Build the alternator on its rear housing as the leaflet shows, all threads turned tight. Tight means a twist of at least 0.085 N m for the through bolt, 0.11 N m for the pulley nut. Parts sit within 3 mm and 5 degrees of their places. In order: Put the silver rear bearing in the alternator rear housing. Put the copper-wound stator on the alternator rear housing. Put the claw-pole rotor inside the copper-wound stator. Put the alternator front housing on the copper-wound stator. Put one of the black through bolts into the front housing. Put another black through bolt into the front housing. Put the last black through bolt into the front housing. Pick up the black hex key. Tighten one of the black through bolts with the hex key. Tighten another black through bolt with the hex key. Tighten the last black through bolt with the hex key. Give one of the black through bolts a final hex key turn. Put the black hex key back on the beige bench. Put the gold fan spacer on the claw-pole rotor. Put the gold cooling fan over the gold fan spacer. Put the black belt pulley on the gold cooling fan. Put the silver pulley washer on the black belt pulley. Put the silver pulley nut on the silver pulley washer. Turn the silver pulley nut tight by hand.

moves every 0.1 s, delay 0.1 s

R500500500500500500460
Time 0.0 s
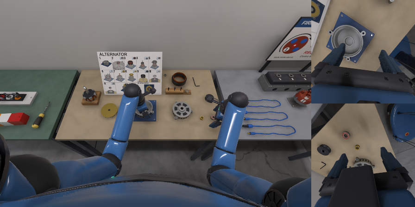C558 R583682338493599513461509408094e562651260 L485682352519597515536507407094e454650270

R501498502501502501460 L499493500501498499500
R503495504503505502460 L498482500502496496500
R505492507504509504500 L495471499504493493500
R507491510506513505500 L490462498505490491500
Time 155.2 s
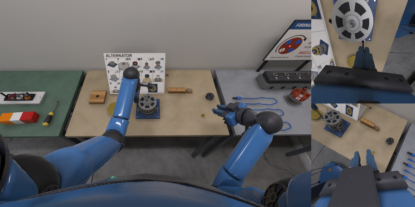C558 R573648334467570563579484560020e557653243 L471683368500600500470500405004e456641291

L499500499501553500500
L500500499500553500500
L500500498500553501500
L501500498500553501500
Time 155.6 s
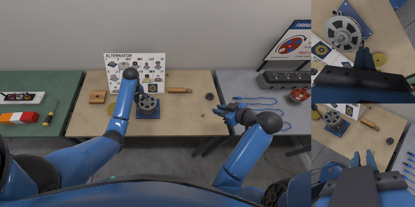C558 R573648334467570563579484560020e557653243 L471683368500600501415501448004e456642291

L502500499499552500500
L502500500499552500500
L502500500499553500500
L501500500499553500500
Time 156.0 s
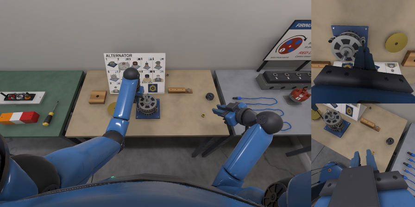C558 R573648334467570563579484560020e557653243 L471683368500600501403500526004e456642291

L501500501500553500500
L500500501500553499500
L500500501500553499500
L500500500500552500500
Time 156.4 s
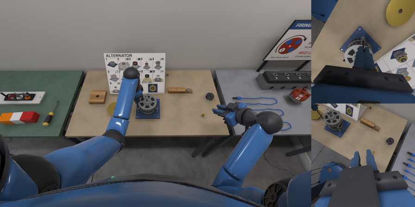C558 R573648334467570563579484560020e557653243 L471683368500600500453500588004e456641291

L500500500501552500500
L500500499501553500500
L500500499500553500500
L500500500500553500500
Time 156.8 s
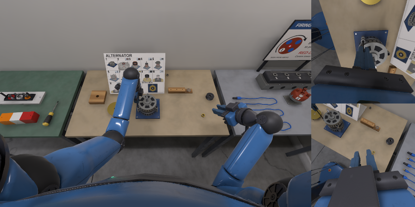C558 R573648334467570563579484560020e557653243 L471683368500600501531500595004e456642291

L500500500500552500500
L500500500500552500500
L500500500500553500500
L500500500500549500500
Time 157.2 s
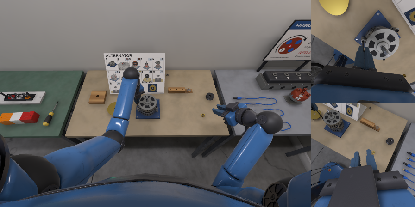C558 R573648334467570563579484560020e557653243 L471683368500600500594500533004e456642291

L500500500500530500500
L500500500500510500500
hold
hold
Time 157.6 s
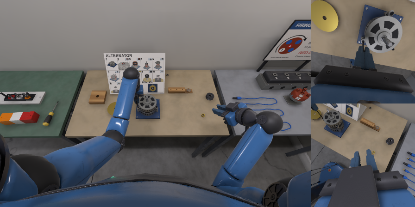C558 R573648334467570563579484560020e557653243 L471683368500600500600500507004e456642291

L500496500
L500493500500496500500
L500494500500478500500
L500498500500458500500
L500499499500449500500
